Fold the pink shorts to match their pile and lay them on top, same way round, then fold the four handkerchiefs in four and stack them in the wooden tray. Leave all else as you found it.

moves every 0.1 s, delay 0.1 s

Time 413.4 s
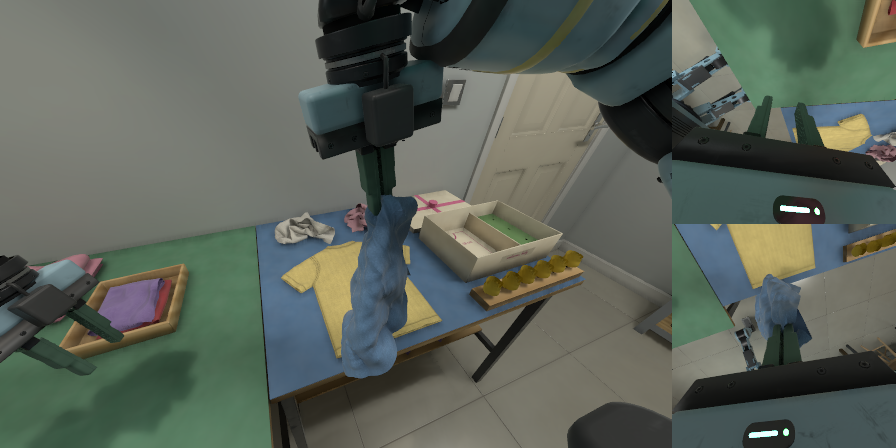C534 R510531306519598506594480528002e576501303 L417582290534594497509500600033e366541224 E483534

B500539500
B500539500
B500540500
B500540500
B500540500
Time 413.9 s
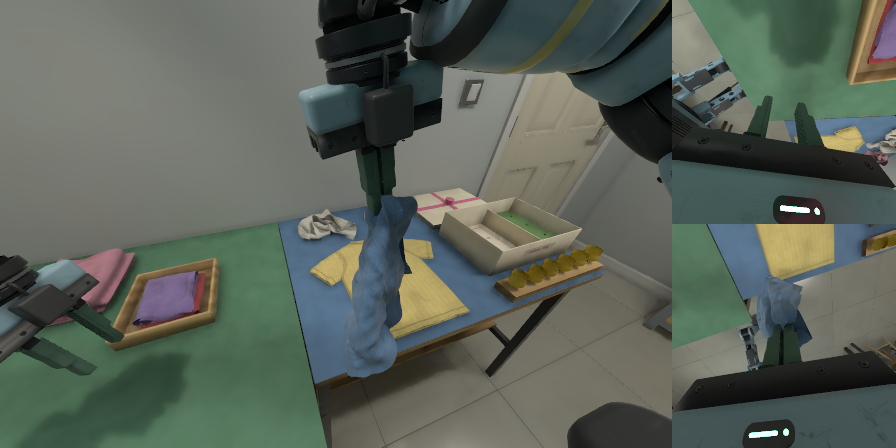C534 R510531306519598506594480528002e576501303 L417581290534594497509500600033e366541224 E483534

B500540500
B500541499
B500541499
B500540500
B500540500
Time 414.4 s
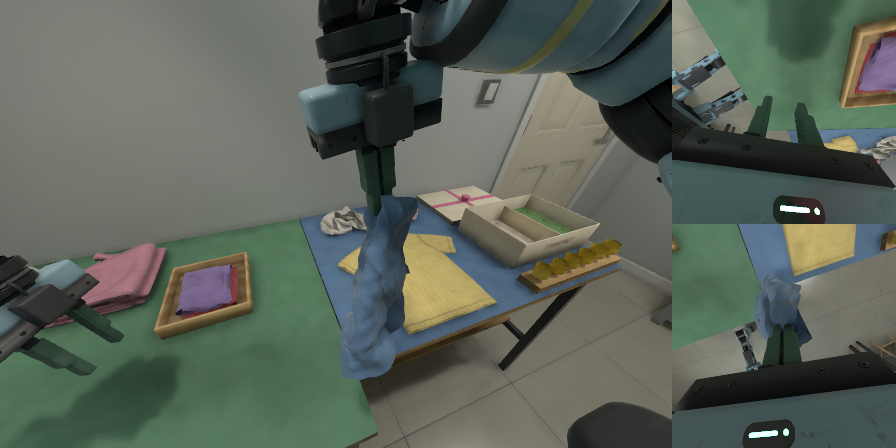C534 R510531306519598506594480528002e576501303 L417582290534594497509500600033e366541224 E483534

B500540500
B500539500
B500538500
B500537500
B500537500
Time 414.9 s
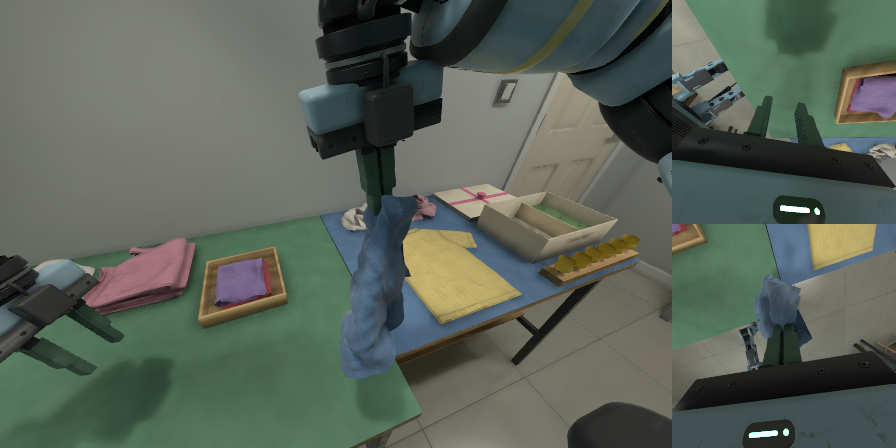C534 R510531306519598506594480528002e576501303 L417582290534594497509500600033e366541224 E483534

B500536500
B500535500
B500534500
B500532500
B500531499
